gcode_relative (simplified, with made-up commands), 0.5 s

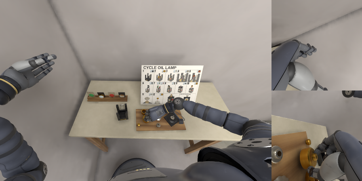R 400 -162 52, 40 40 -83, -42 88 22, 17, tips 15 25 124, 16 69 125, 6 44 70, -10 40 62, -21 39 56. L 509 209 496, 62 -79 2, -74 -57 37, 96, tips 15 12 123, 21 -106 124, 4 -106 125, -13 -107 122, -28 -104 102. Camera 125 -17 708, 61 -14 -78, -22 -97 0

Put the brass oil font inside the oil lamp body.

T1 G91 G1 X11.4 Y22.4 Z99.3 A0.0 B0.0 C-0.9 S1.9
T1 M100 (thumb) 0.1 -1.5 0.3
T1 M100 (index) -0.7 1.1 0.4
T1 M100 (middle) 0.1 0.1 -4.9
T1 M100 (ring) 0.1 1.0 -2.8
T1 M100 (little) -0.9 0.7 -2.8
